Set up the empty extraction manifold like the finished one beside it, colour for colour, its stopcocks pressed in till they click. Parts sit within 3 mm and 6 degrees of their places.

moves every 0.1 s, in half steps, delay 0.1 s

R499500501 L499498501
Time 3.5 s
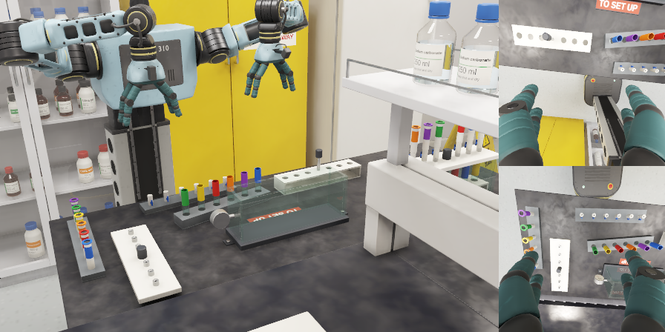C522 R440580535500600500586500552112t519434631i519566631m481566631r481434631e365537540 L516581599500600500414500448112t519566631i519434631m481434631r481566631e536538672

B501503500
B504512501
B508524502
B512535502
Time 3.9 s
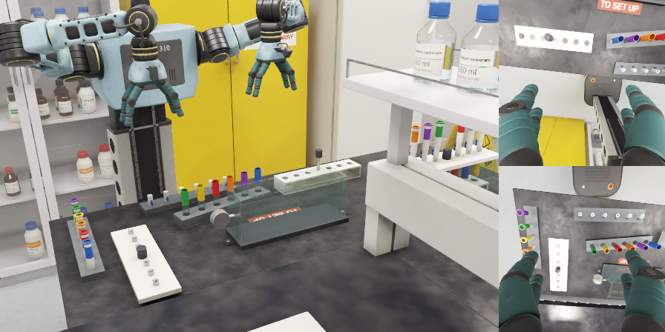C522 R442580536500600500586499552112t519434631i519566631m481566631r481434631e367537540 L518580599500600500415501448112t519566631i519434631m481434631r481566631e538538672

R511498506 B516545503
B518552504
B519556504
B520558504
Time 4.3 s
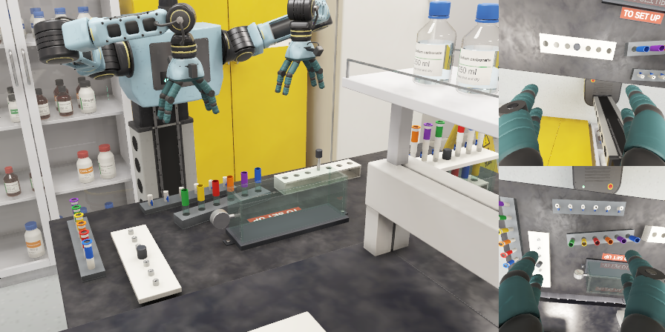C522 R466580541500600500585500553112t519434631i519566631m481566631r481434631e388537544 L541581605500600500415500447112t519566631i519434631m481434631r481566631e557538678

L494498503 B520558504
B519555504
B517550503
B514542503
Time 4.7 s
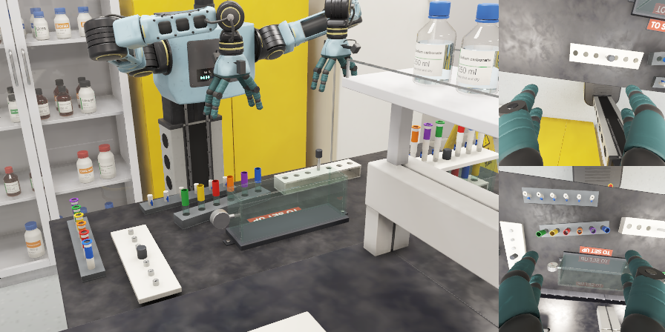C522 R494580547500600500584500554112t519434631i519566631m481566631r481434631e415537550 L568581613500600500416500446112t519566631i519434631m481434631r481566631e583538685

B511532502
B507521502
B503510501
hold
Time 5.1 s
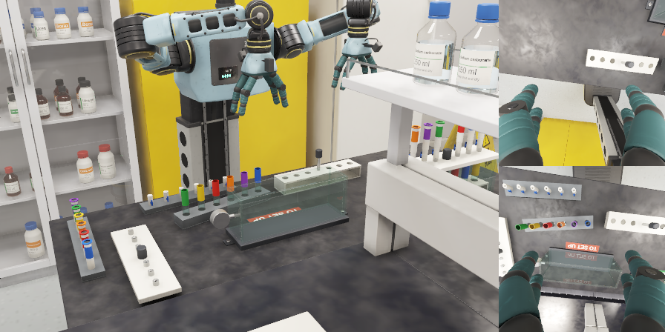C522 R508580551499600500584500554112t519434631i519566631m481566631r481434631e430537553 L581581617500600500416500446112t519566631i519434631m481434631r481566631e598538689

hold
hold
hold
hold
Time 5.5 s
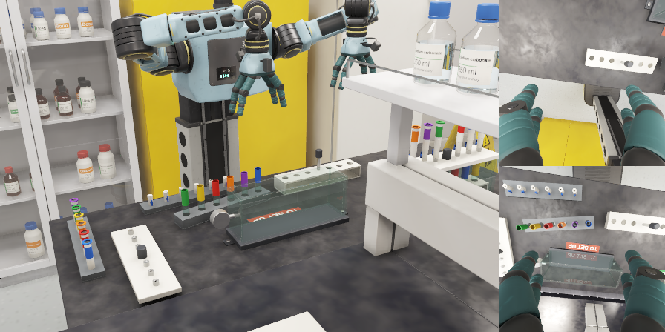C522 R506580551500600500584500554112t519434631i519566631m481566631r481434631e431537553 L580581616500600500416500446112t519566631i519434631m481434631r481566631e599538690

hold
hold
hold
Rt500509500i500491500m500491500r500509500 L499498501500514500500
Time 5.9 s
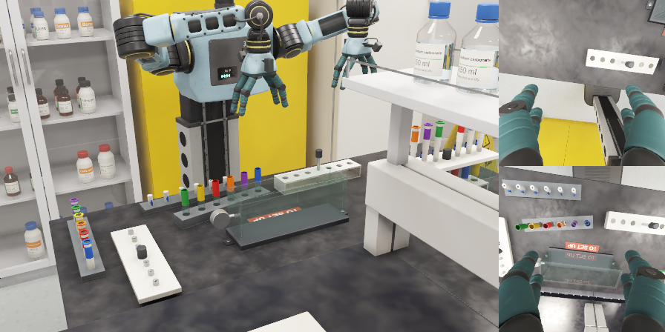C522 R507580551500600500584500554112t519434631i519566631m481566631r481434631e431537553 L581581617500600500416500446112t519566631i519434631m481434631r481566631e599538690

Rt500512500i500488500m500488500r500512500 L504498502503528500500
Rt500511500i500489500m500489500r500511500 L507500502503538500500
Rt500511499i500490499m500490499r500510499 L506500500504542502500
Rt500511500i500489500m500489500r500511500 L506500500504544502500
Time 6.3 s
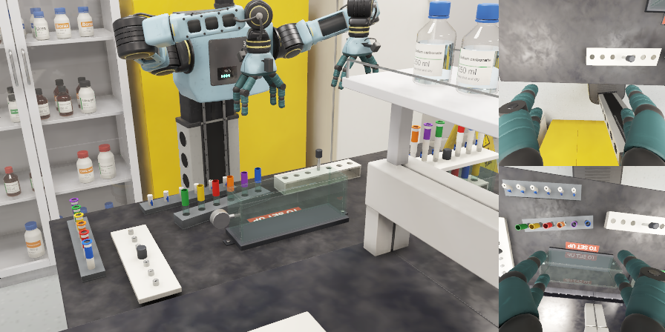C522 R507580551500600500584500554092t519446631i519555632m481555632r481445632e431537553 L581581617500600501409500459112t519566631i519434631m481434631r481566631e599538689

Rt500511500i500489500m500489500r500511500 L504498502503544500500
Rt500512500i500488500m500488500r500512500 L506498500503544500500
Rt500512500i500489500m500489500r500511500 L506498500503544500500
Rt500512500i500489500m500489500r500511500 L506498500506544500500
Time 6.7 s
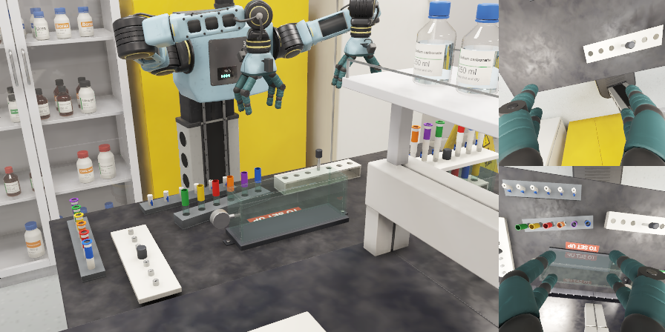C522 R507580551500600500584500554066t519460631i519542631m481542631r481458631e431537553 L583581616500600503402500483112t519566631i519434631m481434631r481566631e599539688

Rt500512500i500488500m500488500r500512500 L506498500504546499500
Rt500512500i500488500m500488500r500512500 L506498500504548499500e499494493
Rt500511500i500488500m500488500r500512500 L506498500503554500500
Rt500506500i500489500m500489500r500511500 L506498497504562499500
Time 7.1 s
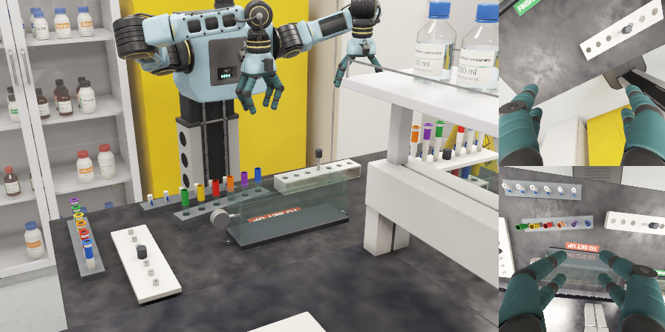C522 R507580551500600500584500554039t519474631i519529632m481529632r481471632e431537553 L584581616501600506400500509112t519566631i519434631m481434631r481566631e599539687

Rt500504500i500494500m500494500r500506500 L509498495506570497500
Ri500498499m500498499r500502499 L509498492504576496500
Rt500508498i500490497m500490497r500510497 L509498492504578496500
Rt500501500i500498500m500498500r500502500 L507498493504580496500e498494486
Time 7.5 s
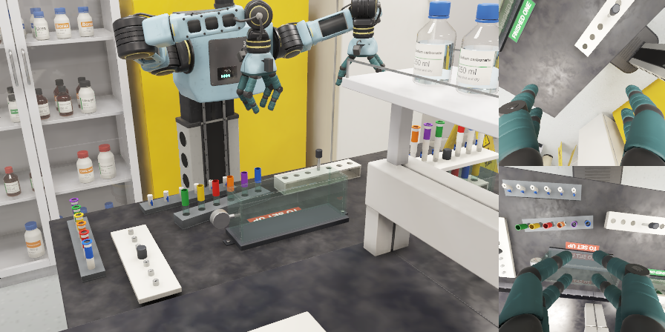C522 R507580551500600500584500554026t519480631i519522631m481522631r481478631e431537553 L586580615505600507412501547112t519566631i519434631m481434631r481566631e599538685

L507498493506580495500
Ri500502501m500502501r500498501 L506496492506580495500
L505498490505580493500
L503498489503580494500
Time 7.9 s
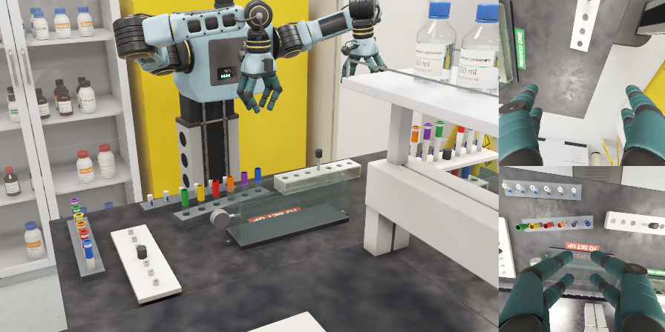C522 R507580551500600500584500554022t519481631i519519631m481519631r481481631e431537553 L587580614511599507442501581112t519566631i519434631m481434631r481566631e599538684

L502498490502580493500
L501498489502580493500
L499498490502580493500e500500503
L499498490502580493500e500500506
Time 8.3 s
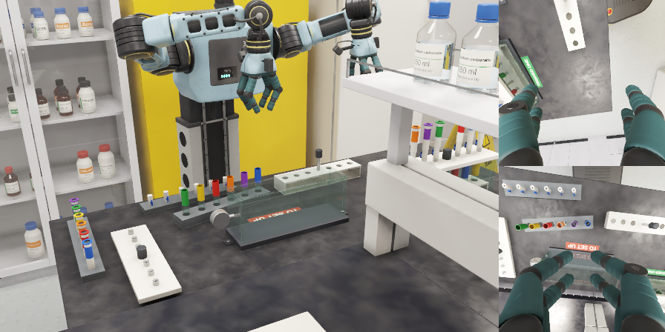C522 R507580551500600500584500554022t519481631i519519631m481519631r481481631e431537553 L588580612517599502483501599112t519566631i519434631m481434631r481566631e599539683

L501498489500578494500e501502510
L499498490500570494500
L498498491499560496500
L496498496497552494500
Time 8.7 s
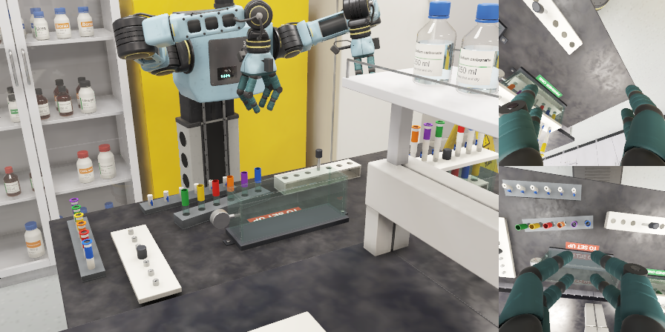C522 R507580551500600500584500554022t519481631i519519631m481519631r481481631e431537553 L588580610519598495526500597112t519566631i519434631m481434631r481566631e600539685

L496498496497546497500
L494498497497544497500
L494498497497542497500
L494498497497542497500
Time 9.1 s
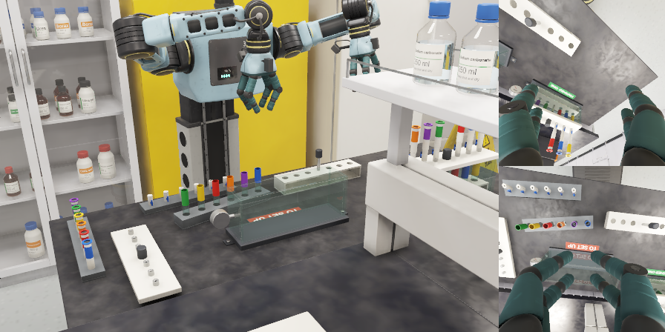C522 R507580551500600500584500554022t519481631i519519631m481519631r481481631e431537553 L588580608519598488551500586112t519566631i519434631m481434631r481566631e600540686

L496498496497542497500
L496498496497544497500
L496498496497544497500
L494498497497542497500
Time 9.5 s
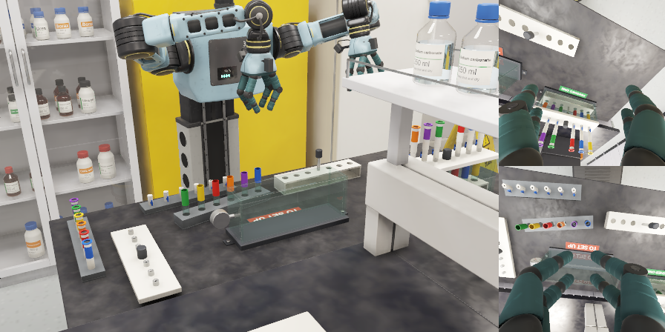C522 R507580551500600500584500554022t519481631i519519631m481519631r481481631e431537553 L587580607517597482570501571112t519566631i519434631m481434631r481566631e600542688

L494500497497540497500
L496500498499528499500
hold
hold
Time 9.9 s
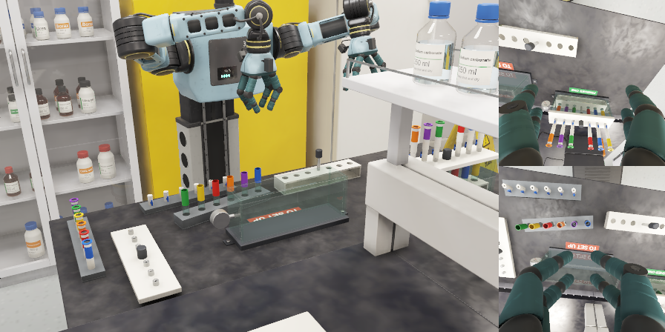C522 R507580551500600500584500554022t519481631i519519631m481519631r481481631e431537553 L587580607514597478583500556112t519566631i519434631m481434631r481566631e600543690

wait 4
L497498503
R497498503
L496496501
Le499492501
L497498503
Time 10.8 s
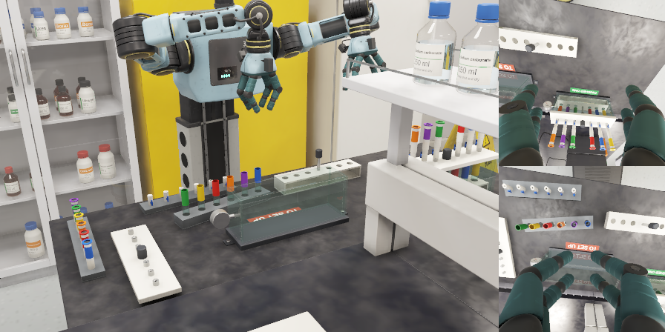C522 R507580551500600500584500554022t519481631i519519631m481519631r481481631e431536553 L587579607514597478584500555112t519566631i519434631m481434631r481566631e600543690

hold
hold
R483510496499504499500 L508500517
R467522487499510499500 L519498536
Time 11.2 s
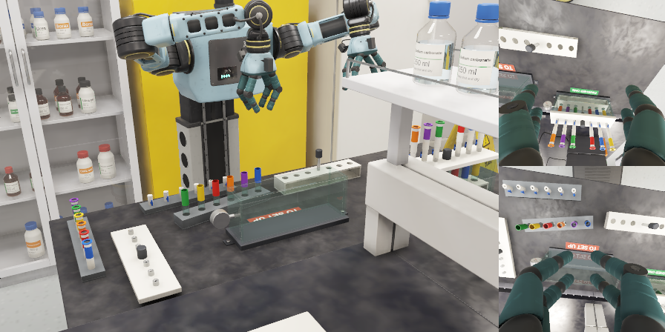C522 R507580551500600500584500554022t519481631i519519631m481519631r481481631e431537553 L587579607514597478584500555112t519566631i519434631m481434631r481566631e600543691

R439540471496520498500 L539498567
R416554460494530497500 L556498592
R396568451490540495500 L571498614
R387576446489548497500e393542521 L578498629501500499500
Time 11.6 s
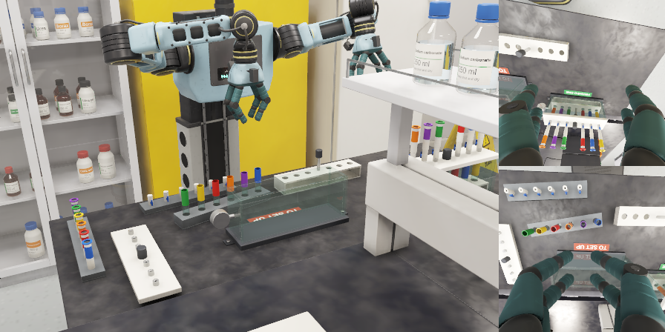C522 R497586546501600498590500544022t519481631i519519631m481519631r481481631e423540553 L594579618514596478584501555112t519566631i519434631m481434631r481566631e599547700

R380582444489552497500e389542533 L582498636
R378582443487554498500 L584498637501500499500
R377584444487554498500 L581500632
R380584444487554501500 L574500621
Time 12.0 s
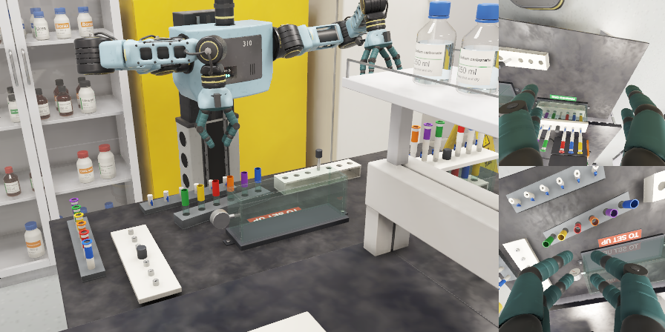C522 R478600536502600491599499516022t519481631i519519631m481519631r481481631e404547558 L607579639514596477584501554112t519566631i519434631m481434631r481566631e592558718

R389586449487550501500 L560502599e462542545
R405586457489542502500 L544500573e474530528
R432578470491530502500 L525500542e488518511
R458562484496520501500 L512500522
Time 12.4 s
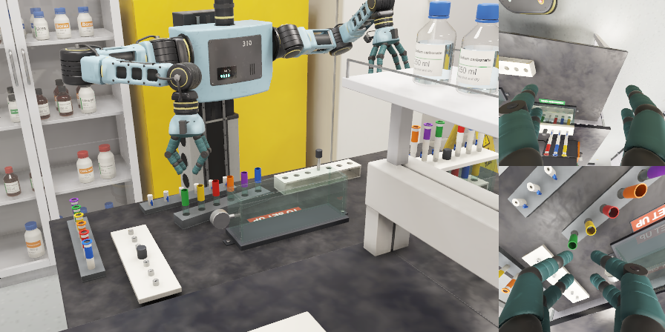C522 R461614528499599484599499489022t519481631i519519631m481519631r481481631e392555565 L617579655514596477584501554112t519566631i519434631m481434631r481566631e585566727

R479540492
hold
hold
hold
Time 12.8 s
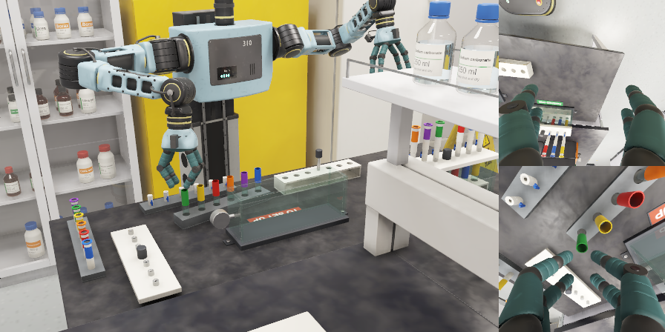C522 R457620526497599483599500483022t519481631i519519631m481519631r481481631e389557566 L618579656514597478584500554112t519566631i519434631m481434631r481566631e585567728

hold
R500514500
R501530499497500500500
R501540499
R500540500
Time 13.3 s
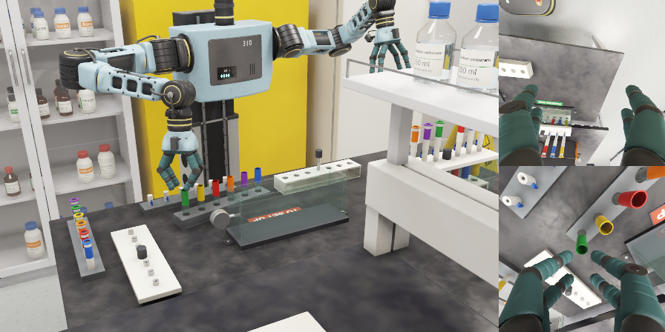C522 R457622526497599483598500483022t519481631i519519631m481519631r481481631e390557566 L618579656514597478584500554112t519566631i519434631m481434631r481566631e585567728

R499530501
hold
hold
hold
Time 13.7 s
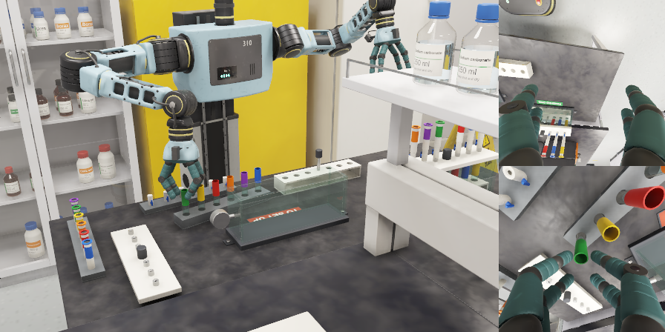C522 R457628525497598482598500483022t519481631i519519631m481519631r481481631e390558566 L618579656514597478584500554112t519566631i519434631m481434631r481566631e585567728

hold
Rt500505500i500495500m500495500r500505500
hold
Rt500506500i500495500m500495500r500505500
Rt500501500i500499500m500499500r500501500
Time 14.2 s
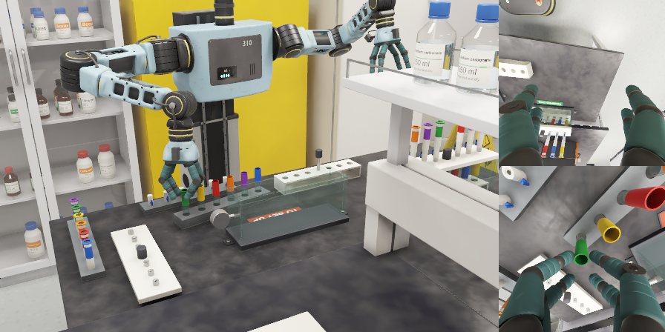C522 R457628525497598482598499483016t519484631i519517631m481517631r481483631e390558566 L618579656514597478584500554112t519566631i519434631m481434631r481566631e585567728

Rt500504498i500494498m500495498r500505498
Rt500507497i500488495m500490496r500510496
R499496501t500510495i500485493m500487494r500513494
R499482501t500508497i500485494
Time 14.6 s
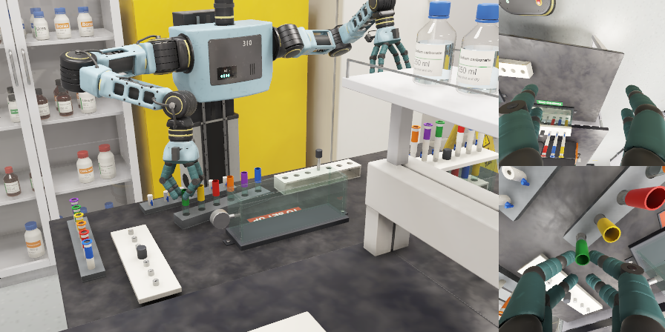C522 R457628525497598482598499483013t519486631i519516631m481512630r481488630e390558566 L618579656514597478584500554112t519566631i519434631m481434631r481566631e585567728

R499462501t500509496i500485494m500493497r500507497
R499444501t500509497
R501428501
R508404506
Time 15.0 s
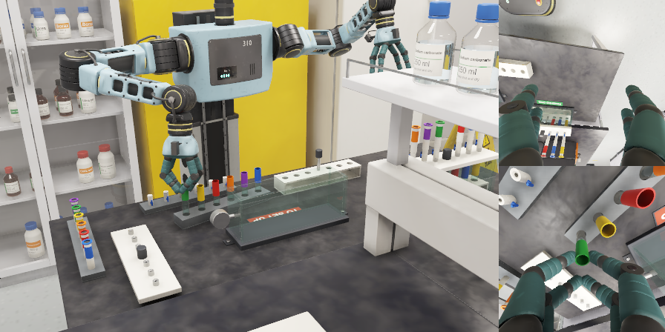C522 R457623525498598482598499483012t519486630i519515631m481506627r481494627e390557566 L618579656514597478584500554112t519566631i519434631m481434631r481566631e585567728

R518384514500502500500
R544378531501506501500e529462479
R570386550501510501500
R597416569501512501500
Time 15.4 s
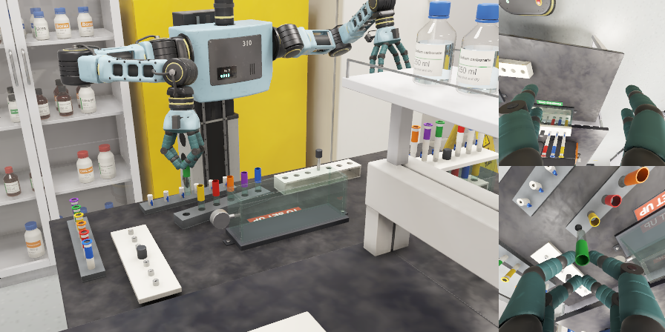C522 R460606527498598482598499482012t519486630i519515631m481506628r481494628e391554566 L618579656514597478584500554112t519566631i519434631m481434631r481566631e585567728

R616448581500514500500
R627482587500514500500
R631504592500514500500e623464451
R634516595501514499500e635466459
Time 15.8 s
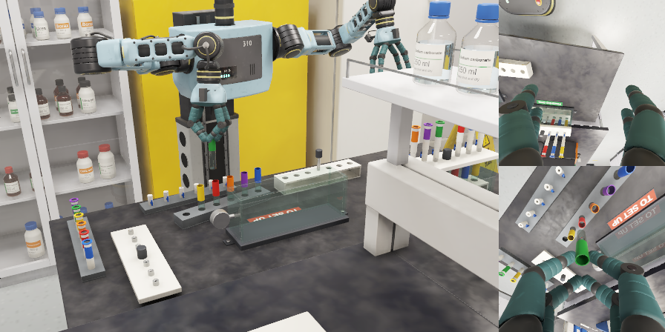C522 R478596539495598482597500475012t519486630i519515631m481506628r481494628e404547558 L618579656514597478584500554112t519566631i519434631m481434631r481566631e585567728

R634522595501516499500e645470469
R632524596501516499500e653480481
R632526596500516497500e656486494
R632526596500516497500
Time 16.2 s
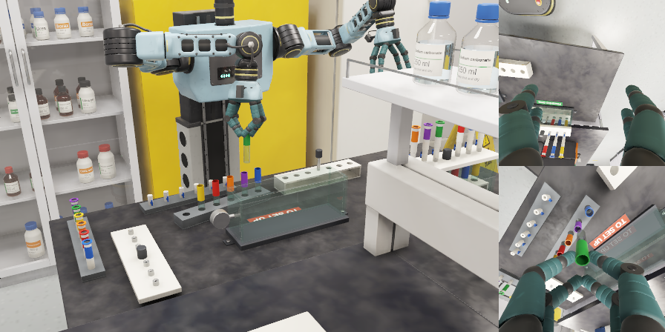C522 R499598554493598483594501466012t519486630i519515631m481506628r481494628e427542552 L618579656514597478584500554112t519566631i519434631m481434631r481566631e585567728

R635526596500514497500
R634528595500514497500
R631532595500514497500e649514546
R617546585502512496500e633522552
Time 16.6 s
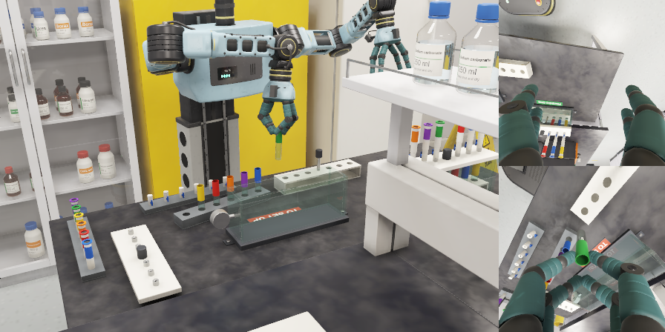C522 R521602569491598483591501458012t519486630i519515631m481506628r481494628e453541554 L618579656514597478584500554112t519566631i519434631m481434631r481566631e585567728

R598560573502510496500
R565566552
R538560530500504497500
R515542514
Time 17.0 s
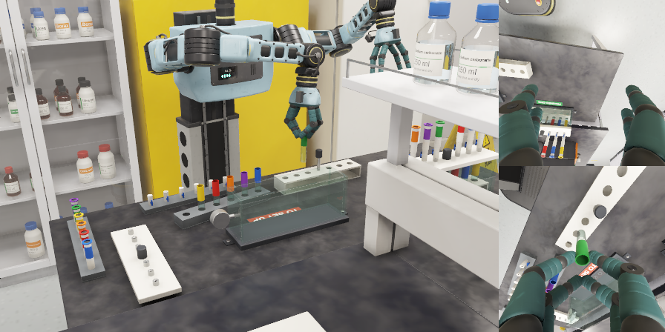C522 R538611581491598484588501453012t519486630i519515631m481506628r481494628e472545562 L618580656514597478584500554112t519566631i519434631m481434631r481566631e585567728

hold
hold
hold
hold
